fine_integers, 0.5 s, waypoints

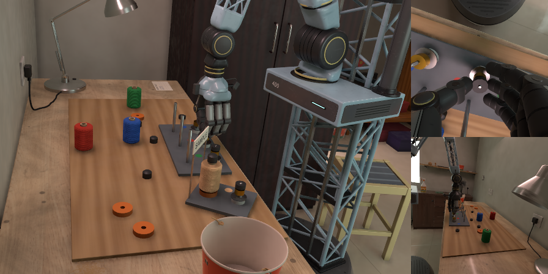R 449 -40 82, 1 0 -100, 0 100 0, 22, tips 0 -23 175, 30 18 177, 0 22 178, -30 18 177. Camera 1171 1009 623, -52 -75 -41, -85 52 11
44919,-3984,8155,-6,31328,-50,2181,0,-2275,17516,3034,1812,17715,0,2236,17843,-3034,1840,17704

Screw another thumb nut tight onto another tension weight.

44908,-4034,8051,16672,26553,-18,693,0,-1784,17325,3034,1743,17716,0,1392,17663,-3034,1694,17703
